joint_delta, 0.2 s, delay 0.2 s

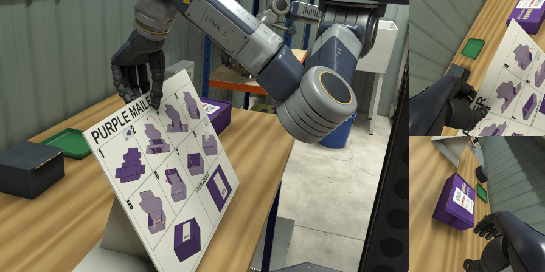R joints 84 76 -86 114 98 -56 -52, 438 -232 954, 34 0 -94, 33 94 12, 52, tips 15 13 125, 21 80 126, 4 81 126, -13 81 122, -27 83 109. L joints 85 77 -54 86 86 -104 -31, 388 475 1029, -20 10 -98, -86 46 22, 0, tips 23 -40 123, 22 -57 126, 4 -48 124, -12 -44 119, -26 -49 109. Torso joints 540. Base. Camera 34 1143 1280, 32 -87 -38, -93 -36 6

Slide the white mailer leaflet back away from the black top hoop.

Rt500500500i500500500m500500500r500500500l500500500 L502497502501501501497507t496506500i499496499m500490500r499489501l500491500 B500500500
